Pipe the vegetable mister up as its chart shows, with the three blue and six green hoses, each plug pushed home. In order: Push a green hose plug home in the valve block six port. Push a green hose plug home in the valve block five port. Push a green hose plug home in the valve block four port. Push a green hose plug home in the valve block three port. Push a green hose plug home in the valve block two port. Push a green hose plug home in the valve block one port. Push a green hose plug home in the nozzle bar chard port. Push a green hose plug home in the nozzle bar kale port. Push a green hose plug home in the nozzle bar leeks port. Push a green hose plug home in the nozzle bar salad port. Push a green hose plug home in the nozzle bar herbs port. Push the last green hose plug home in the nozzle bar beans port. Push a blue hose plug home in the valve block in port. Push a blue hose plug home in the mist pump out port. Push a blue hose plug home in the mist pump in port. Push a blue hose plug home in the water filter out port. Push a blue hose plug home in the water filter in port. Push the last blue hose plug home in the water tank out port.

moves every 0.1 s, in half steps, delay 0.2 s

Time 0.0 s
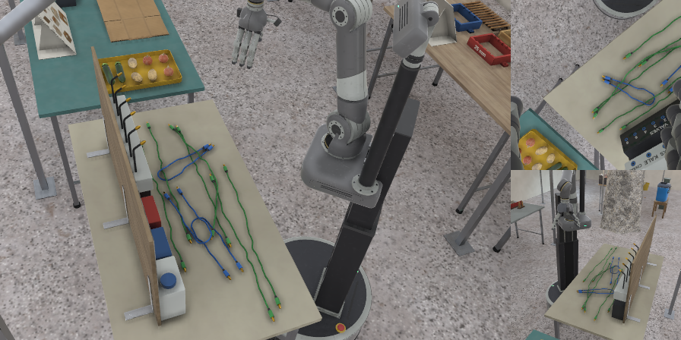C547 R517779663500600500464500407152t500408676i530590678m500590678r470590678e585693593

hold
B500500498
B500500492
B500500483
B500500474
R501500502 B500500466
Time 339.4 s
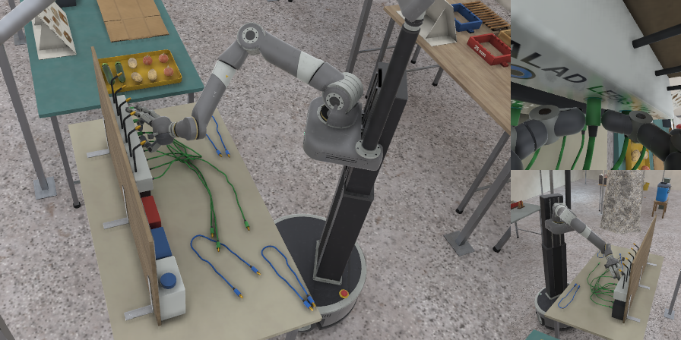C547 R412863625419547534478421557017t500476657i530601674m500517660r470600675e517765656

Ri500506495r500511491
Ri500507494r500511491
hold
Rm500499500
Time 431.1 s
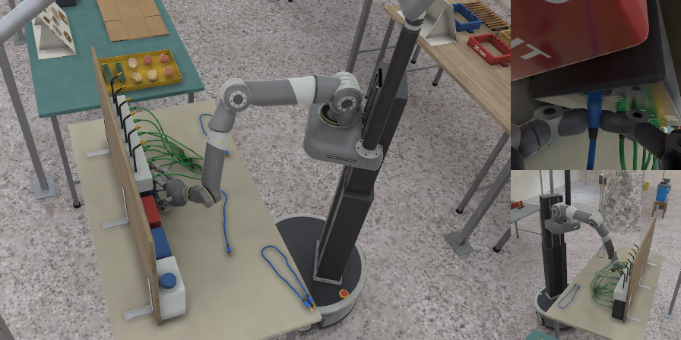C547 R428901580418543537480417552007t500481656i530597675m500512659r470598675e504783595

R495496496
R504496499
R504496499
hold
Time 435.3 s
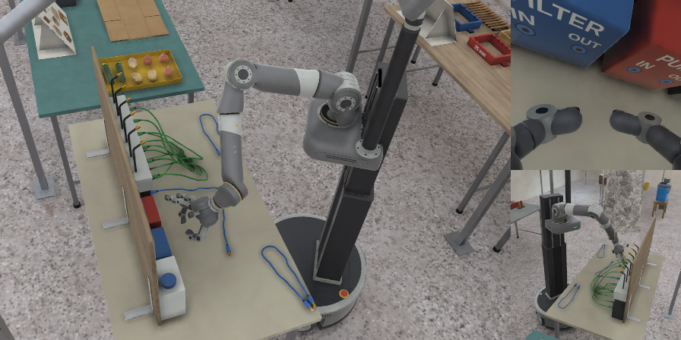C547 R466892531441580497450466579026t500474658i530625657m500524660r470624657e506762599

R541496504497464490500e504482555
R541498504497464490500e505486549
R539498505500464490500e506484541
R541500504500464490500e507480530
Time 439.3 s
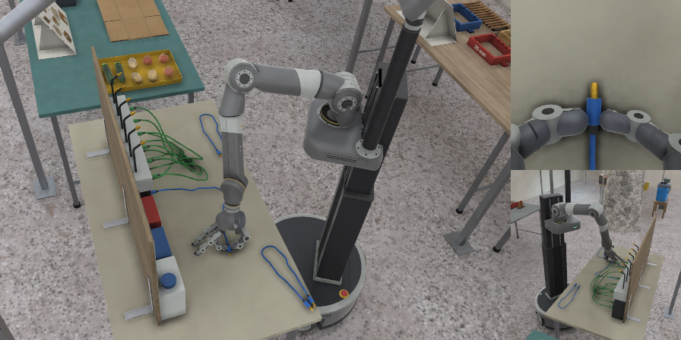C547 R506914524498593462403489478009t500480657i530625657m500513661r470624657e507762595

Rt500517491i500493506m500472480r500493506
Ri500492506r500492506
Rt500518491i500492506m500471480r500492506
Ri500492506r500492506
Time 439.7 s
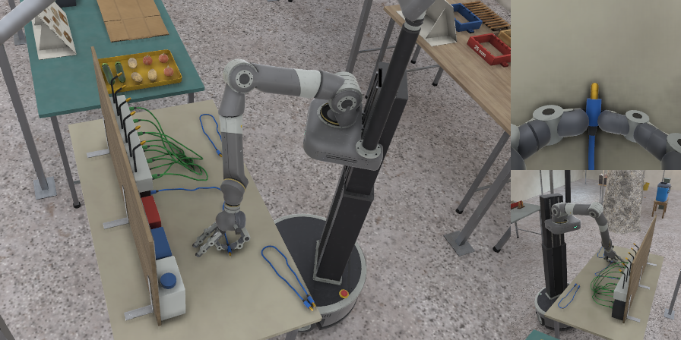C547 R507914524498593462403489478008t500481656i530619662m500512659r470620661e507762595

Ri500492505r500492505
Rt500518490i500492505r500492505
Ri500493504r500492505
Ri500493504r500492505
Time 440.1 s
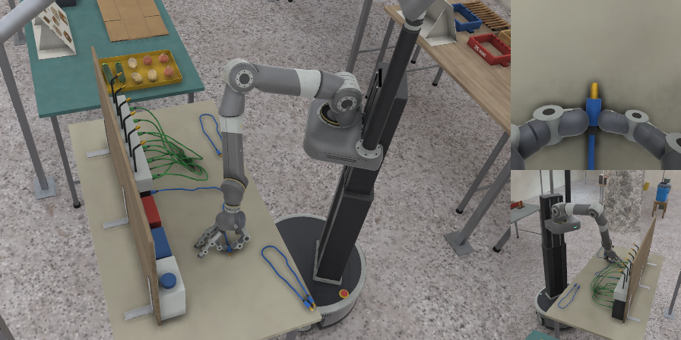C547 R506914524497593462403488478007t500481656i530610669m500512660r470613666e507762595

hold
Ri500495503r500492505
hold
R498502501
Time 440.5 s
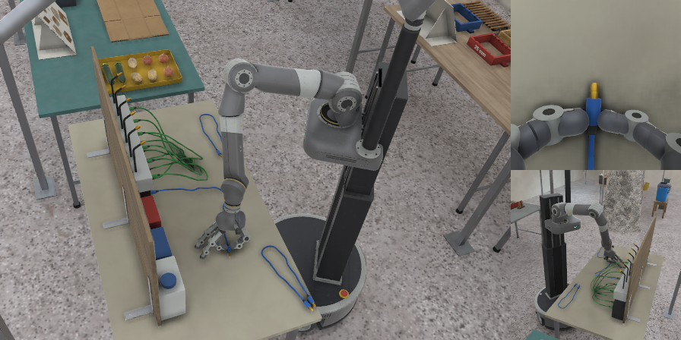C547 R506914524496593462403487478007t500481656i530601674m500512660r470610668e507762595

R500492500
R502476499498500497500r500492505
R502458499492502496500i500500499m500471478r500492505
R495454494490508497500t500515491i500499500m500475482r500491504
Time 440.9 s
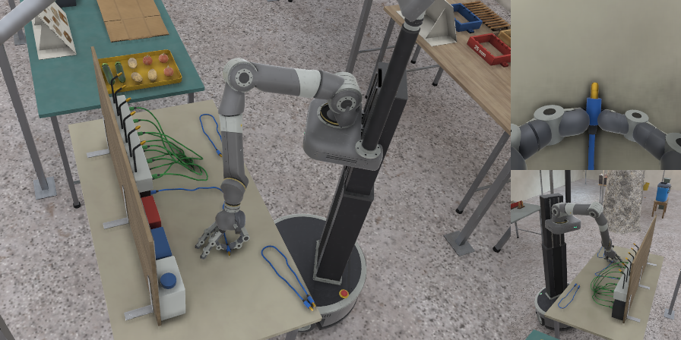C547 R506913524496593462403487478007t500482657i530598675m500512660r470606671e507761596

R491458482490516500500t500512494i500497501m500480487r500492504e496498548
R490470477492516503500t500508496i500494502m500485491r500493503
Rt500509495i500496502m500484490
Rt500508496m500486492
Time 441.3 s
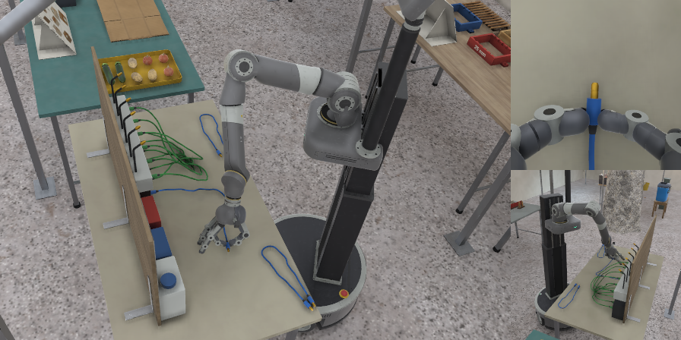C547 R505903521493590457402487487007t500481657i530596676m500512660r470595676e507758603

R500500500r500500499
Ri500500499
R497496490498508501500
R488490471496522505500
R482486463496534508500
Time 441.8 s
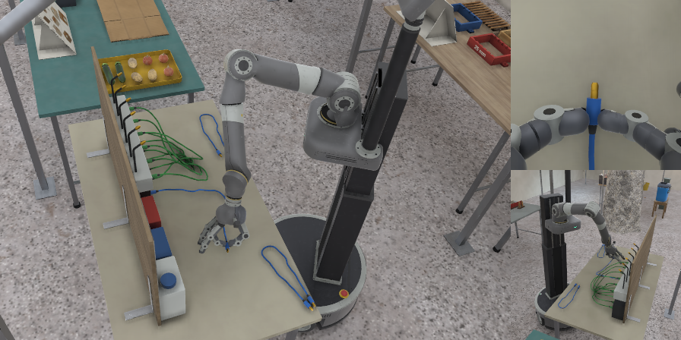C547 R504902520492589456402486489007t500481657i530593677m500512660r470593677e507758606

R477486467496536508500t500510494i500501500m500483489r500501500
R474490479496536508500t500512493i500501500m500480487
R466494496497536510500t500514492m500478485r500501500
R463496508499538508500t500516490m500475482
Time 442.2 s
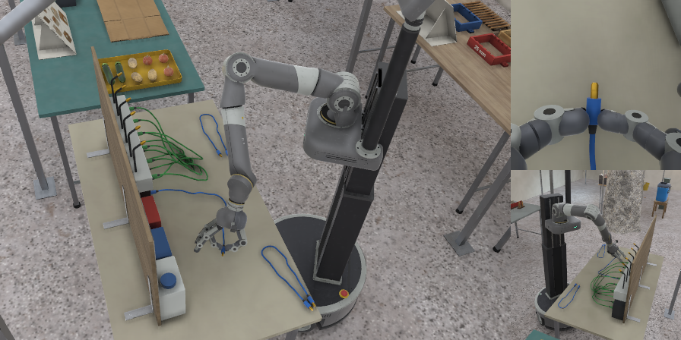C547 R500900514479588457402482511007t500481657i530594676m500512660r470593676e505764607

R461498512500538510500t500517489m500472480
R460498513500536510500t500518488m500471478
R460498513500536510500t500520488m500469478e497522490
R460500513502536509500e498520481
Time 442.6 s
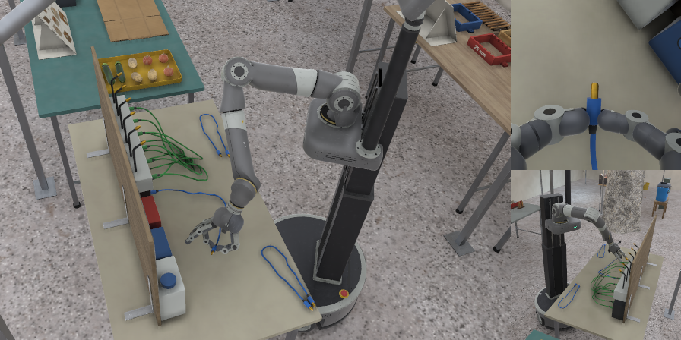C547 R492899515462585465411476538007t500481657i530594676m500512660r470595676e504769607

R460500513503536510500e499516473
R458498517503536510500
R457498526504536509500
R450498540504536509500
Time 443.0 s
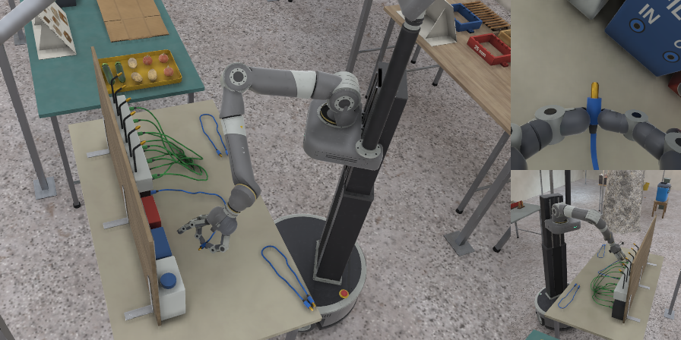C547 R482898518448583478426470560006t500482658i530594676m500512661r470595676e504773604

R444500555506536508500e501502494
R440500563506534508500e500504503
R439500569508534507500e500500503
R447500566513530507500e500504490
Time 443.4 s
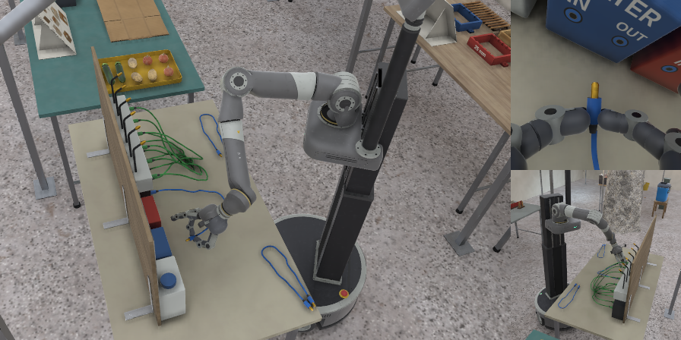C547 R471898527440580495447464577006t500482658i530594676m500512661r470595676e504774601

R457502556520520507500t500518489m500471479
R468504547528514507500t500519487m500469476
R473506543533508507500
R478506540538506506500
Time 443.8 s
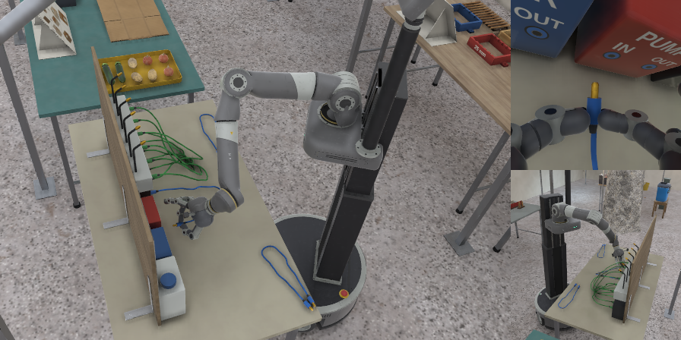C547 R459898542436576516466454582006t500482658i530594676m500512661r470595676e504775600

R479508539538506506500
R479508539538506506500
R479506539536506508500e509540456
R483506531529506505500
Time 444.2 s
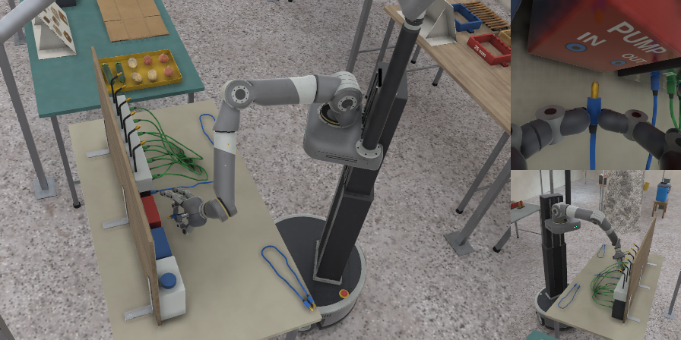C547 R454899551434565538473433570006t500482658i530594676m500512661r470595676e506779589

R489504521521504504500
R494500512512502503500
Rt500517490i500498501m500473481r500498501
R501500502503500500500t500513492i500494502m500478485r500494503
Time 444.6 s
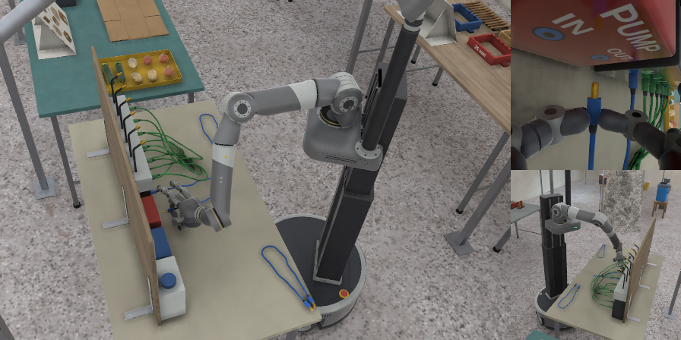C547 R449900559434553553479419554006t500482658i530594676m500512661r470594676e507786581

Rt500510494m500483489
R500500500t500509494i500498501m500484490r500498501
Ri500502499r500502499
R489500499500502500500i500504499r500504498
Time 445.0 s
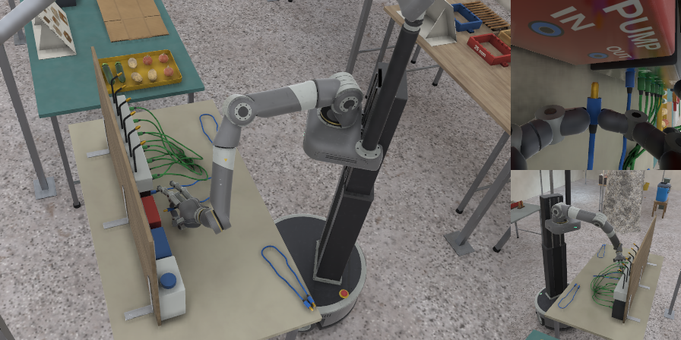C547 R449900559434551555479417552006t500482658i530590678m500512661r470590678e508786580

R471500495500506497500
R465500494
R476500495500502497500
R488500494t500512493i500501499m500481488r500501500
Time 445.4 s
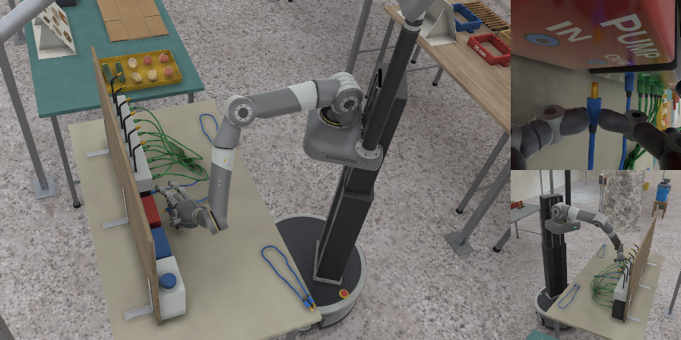C547 R446900559435551556480417552007t500482658i530593677m500512661r470593677e508788579

R494500495t500510494m500484490
R493500498i500501500
R493500498
R495498496
